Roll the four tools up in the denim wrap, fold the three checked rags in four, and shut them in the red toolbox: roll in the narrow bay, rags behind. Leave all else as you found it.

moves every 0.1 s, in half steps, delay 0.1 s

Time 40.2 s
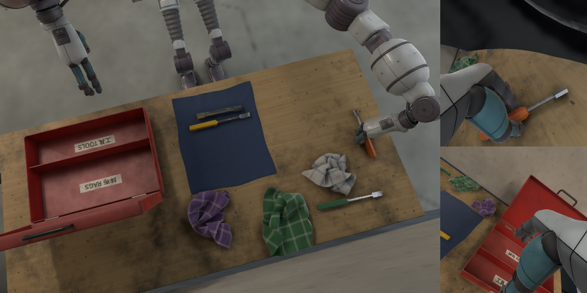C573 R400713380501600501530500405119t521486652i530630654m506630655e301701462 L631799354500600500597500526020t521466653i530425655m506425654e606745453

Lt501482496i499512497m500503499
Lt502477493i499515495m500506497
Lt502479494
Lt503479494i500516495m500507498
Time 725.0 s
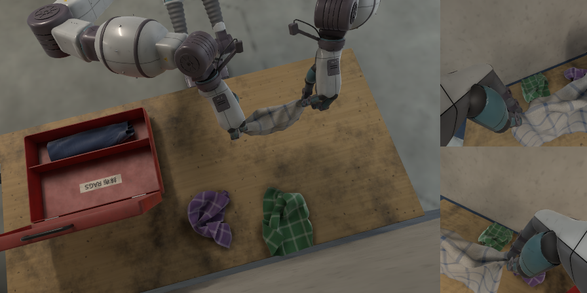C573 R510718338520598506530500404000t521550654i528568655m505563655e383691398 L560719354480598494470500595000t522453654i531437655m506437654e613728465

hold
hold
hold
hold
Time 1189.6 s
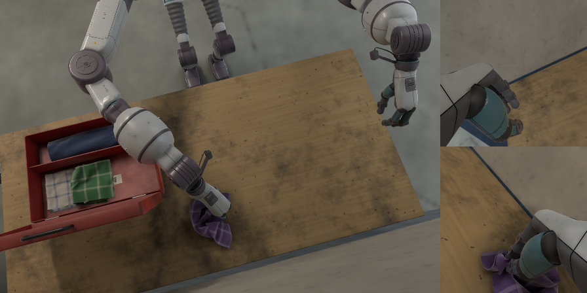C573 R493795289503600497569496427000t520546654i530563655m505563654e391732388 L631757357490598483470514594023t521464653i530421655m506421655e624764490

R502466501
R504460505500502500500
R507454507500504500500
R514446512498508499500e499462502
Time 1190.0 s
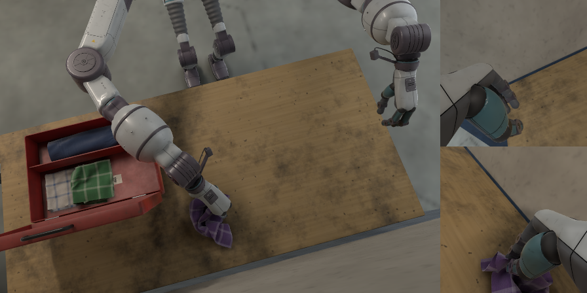C573 R494788290503600497568496427000t520546654i530563655m505563654e391729388 L631757357490598483470514594023t521464653i530421655m506421655e624764490

R517440514498510499500
R519438515498510499500
R516440516498510499500
R517444514498510499500
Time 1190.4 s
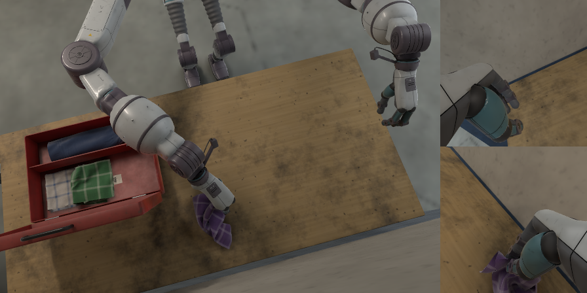C573 R497776292503600496563495423000t520546654i530563655m505563654e390722388 L631757357490598483470514594023t521464653i530421655m506421655e624764490

R514452512498510499500
R510464510e503476502
R505480506500504500500e499480504
R503490502
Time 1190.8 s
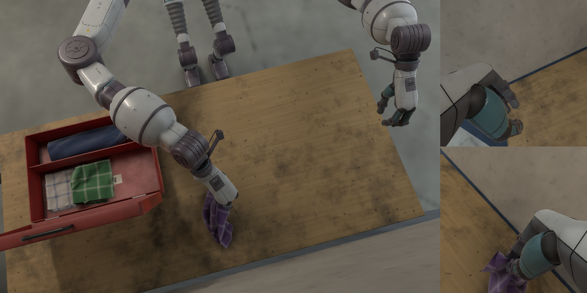C573 R500767295504600495559494419000t520546654i530563655m505563654e391717389 L631757357490598483470514594023t521464653i530421655m506421655e624764490

hold
hold
hold
hold
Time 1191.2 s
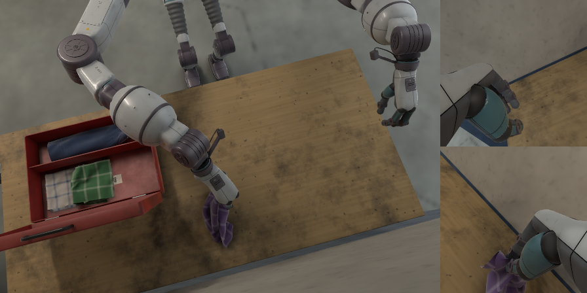C573 R500767295504600495558494419000t520546654i530563655m505563654e391715389 L631757357490598483470514594023t521464653i530421655m506421655e624764490

hold
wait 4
R503492502498500499500 L497496501499500502500t500501500i500499500m500499500
R507482505499502497500 L494492498498500506500t500502500i500498500m500498500
R510462510498504496500 L488484496496500512500
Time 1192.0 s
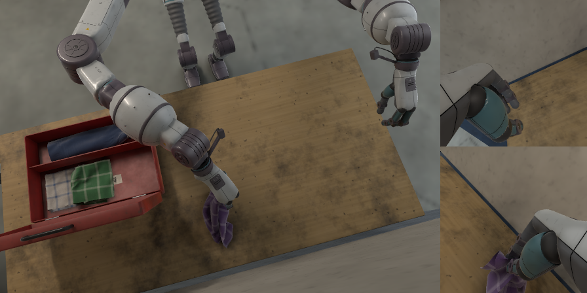C573 R500766295504600494558493419000t520546654i530563655m505563654e391715389 L631756357489598482470514594023t521464653i530420655m506420655e624764490

R515448513499506494500 L483476496497500518500t500501500
R522432518497508493500 L478468497496500524500
R522424520498508492500e504464505 L475464495495500525500
R524422521497508493500e504460508 L475466495493500527500
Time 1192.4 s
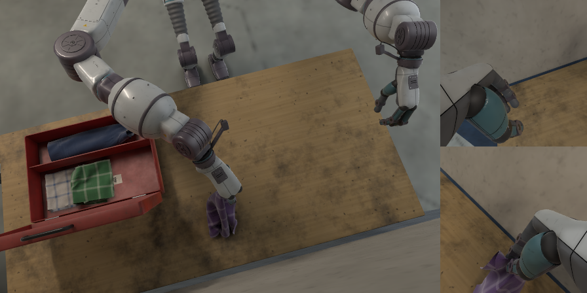C573 R504755298508599493554490416000t520546654i530563655m505563654e391711390 L627751356476595480468512594026t521465653i530419655m506419655e623764488

R524420521497508493500e507460507 L475466495493500527500
R524424521497508493500e506462509 L473466496493502527500
R524420519498508492500e509460508 L473464493493502527500
R524422521498508492500 L470464494493500527500
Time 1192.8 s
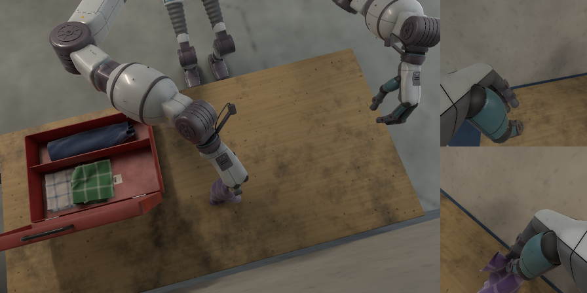C573 R509738302513599490548485414000t520546654i530563655m505563654e391703392 L620743355459588476467511594026t521465653i530419655m506419655e622764486

R526424523498508492500 L468466493493500527500
R529426525497508493500 L464466492495498525500
R534430528499508494500e520462509 L458466490495498525500
R539432532499506494500e522460510 L452466489493498527500
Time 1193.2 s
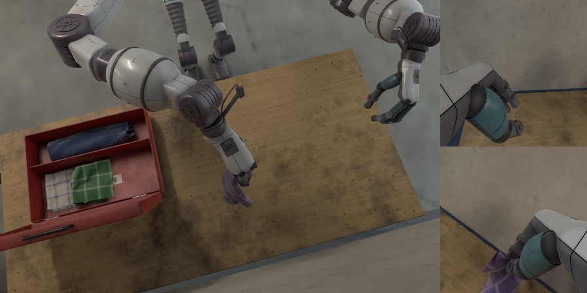C573 R514723307518598489542482411000t520546654i530563655m505563654e394697393 L613736353444578472464508593026t521465653i530419655m506419655e620766483

R539432534499506494500e522462510 L449466489493498527500
R543434537497506493500e525462510 L446464487493498524500
R541436536497506493500 L443464487493498524500
R541436536499506494500 L443468487493496527500
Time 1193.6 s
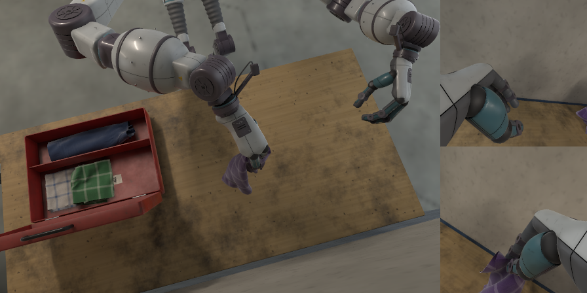C573 R523709314521597487538479410000t520546654i530563655m505563654e398689395 L602728350432565467462506592026t521465653i530419655m506419655e617769480

R541436536499506494500 L445466489493496527500
R543436537499506494500 L445468489495498525500
R543438537499506494500 L445464489493498524500
R537444531499506494500e533492501 L449468489494498523500
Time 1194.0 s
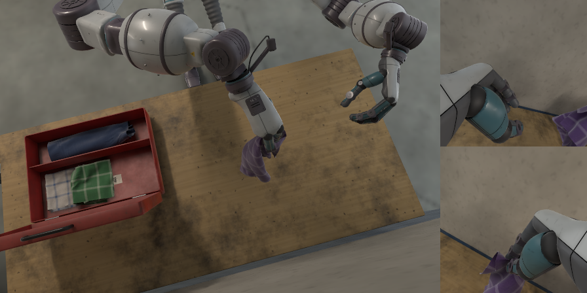C573 R532695323525596485532477408000t520546654i530563655m505563654e406681398 L588719347421548463459502591026t521465653i530419655m506419655e612774475

R532450527499504494500e529494500 L456474489495498521500
R522466518 L468484493497498515500
R514476512498502499500 L480490494498498511500
R507490507 L491494499
